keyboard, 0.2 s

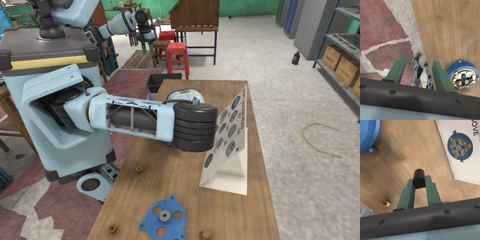R -25 611 614, 1 100 0, 88 -1 -47, 21. L -222 427 1225, 0 100 -1, 79 0 -61, 50. Base. Camera 745, -4 62 79, 100 6 0

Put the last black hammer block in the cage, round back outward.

R> a6 r2 w18 q17 x21
